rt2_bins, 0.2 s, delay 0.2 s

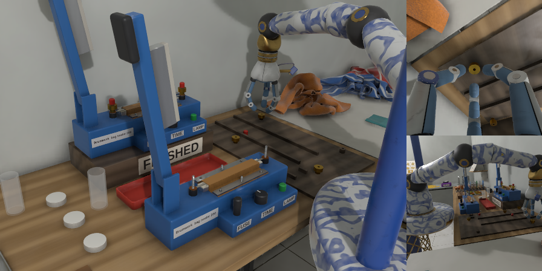R 660 175 54, -1 1 -100, -92 40 1, 33, tips 0 -25 147, 21 12 147, -22 12 147. Base. Camera -540 471 528, 90 -8 -43, -8 -100 3

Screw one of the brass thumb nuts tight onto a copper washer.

0 128 128 121 128 128 128 195 128 128 128 128 128 128 128 128 128 128 128 128
